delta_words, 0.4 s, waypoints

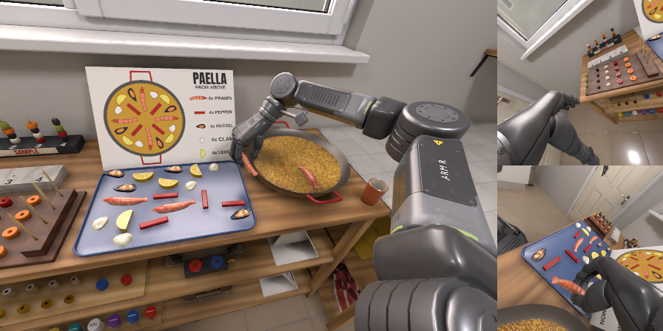R 30 391 480, 0 100 0, -91 0 -42, 13, tips 16 32 125, 24 60 125, 7 60 126, -9 40 58, -21 40 52. L -545 241 -45, 0 100 0, 62 0 -78, 96, tips 15 12 123, 21 -106 124, 4 -106 125, -13 -107 122, -28 -104 102. Base. Head -39 34. Camera 481, 6 65 76, 100 -10 0

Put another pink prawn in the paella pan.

R right 104 down 1 away 51 cw 37 close 13t501514496i499495498m499491496r499503498l500502498 L right 0 tipaway 0 B500500500 E501500
